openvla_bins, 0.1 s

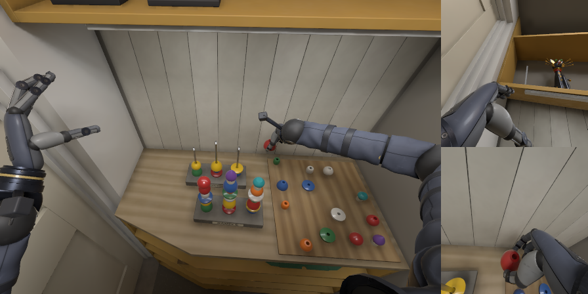R 202 -15 800, -25 55 80, 46 -66 60, 28, tips 15 16 124, 15 73 125, 7 45 63, -10 42 56, -22 42 51. L -293 -82 394, 49 -62 62, 48 78 40, 96, tips 15 12 123, 21 -106 124, 4 -106 125, -13 -107 122, -28 -104 102. Camera 787, 0 -68 -73

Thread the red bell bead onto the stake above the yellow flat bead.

113 125 120 126 121 121 34 128 128 128 128 128 128 128 128 128 128 128 128 128 128 128 128 128 128 128 128 128 255 128 128 128 128 128 128 128 128 128 128 128 128 128 128 128
